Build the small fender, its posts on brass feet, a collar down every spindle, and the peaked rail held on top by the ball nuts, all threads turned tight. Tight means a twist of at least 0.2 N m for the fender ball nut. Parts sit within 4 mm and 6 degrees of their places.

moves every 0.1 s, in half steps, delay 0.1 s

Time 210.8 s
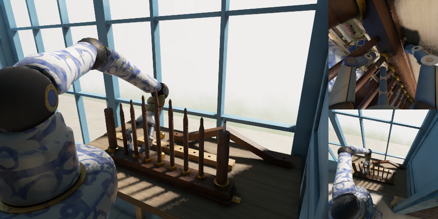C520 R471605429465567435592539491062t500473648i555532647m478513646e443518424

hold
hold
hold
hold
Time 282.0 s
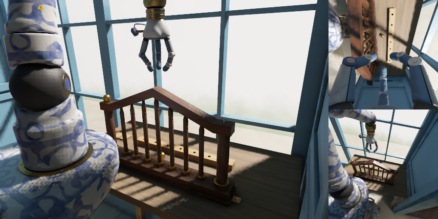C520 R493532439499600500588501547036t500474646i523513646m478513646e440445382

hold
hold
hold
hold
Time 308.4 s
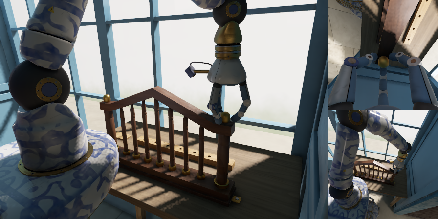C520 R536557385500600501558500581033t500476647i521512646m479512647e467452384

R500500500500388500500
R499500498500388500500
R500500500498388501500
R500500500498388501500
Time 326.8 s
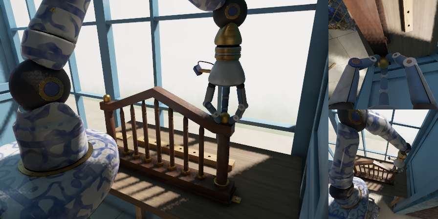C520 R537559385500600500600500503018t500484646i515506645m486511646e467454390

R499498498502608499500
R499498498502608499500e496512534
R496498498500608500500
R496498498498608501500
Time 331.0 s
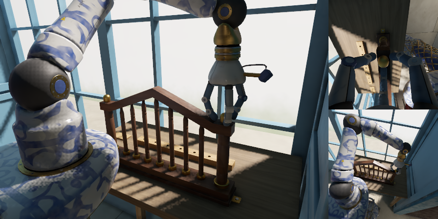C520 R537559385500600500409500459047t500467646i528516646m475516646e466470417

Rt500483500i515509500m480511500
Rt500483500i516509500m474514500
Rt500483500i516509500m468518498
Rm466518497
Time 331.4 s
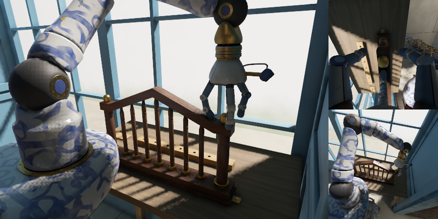C520 R537558385500600500409501459084t500445647i546527647m464521645e467470417

Rm466519497
Rm467518496
R493510504m467518495
Rm468518495
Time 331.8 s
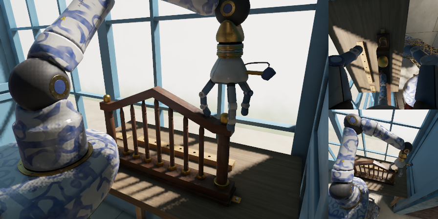C520 R538557384500600501409500459100t500440647i552530647m453527645e467470417

Rm468518495
Rm470518495
Rm471517494
Rm473516494
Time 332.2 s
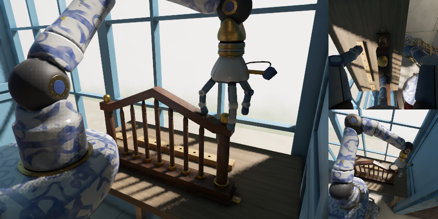C520 R538556384498600502409499459105t500440647i552530647m447530645e468470416

R494512509
R491498508m475515494
R490478507
R489456502m481511495
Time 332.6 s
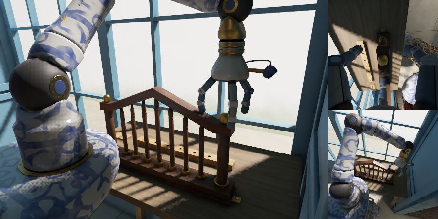C520 R537554385499600502409499458119t500440647i552530647m429541643e466469416

R491438489m504498502
R485432474m519489506
R479436464m521488505
R476444463m515491502
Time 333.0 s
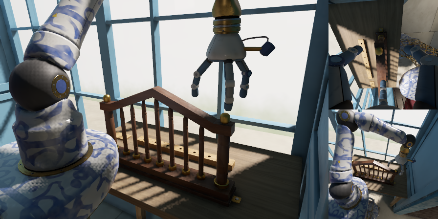C520 R534540380501600501409501458111t500439647i552530647m440535646e460463412

R479454468
R485468476
R493480485
R497490492
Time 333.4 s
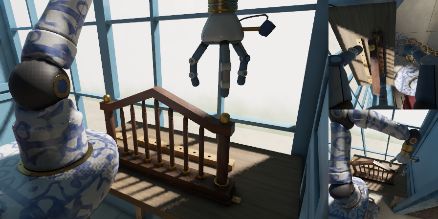C520 R530533375501600501409501458105t500440647i552530647m447531646e457459409

hold
R500500500
hold
hold
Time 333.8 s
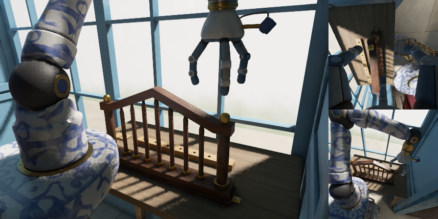C520 R530532374500600500409501458105t500440647i552530647m447531646e457459409

hold
hold
hold
hold
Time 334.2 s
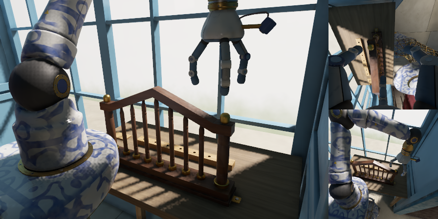C520 R530532374500600500409501458105t500440647i552530647m447531646e457459409

done
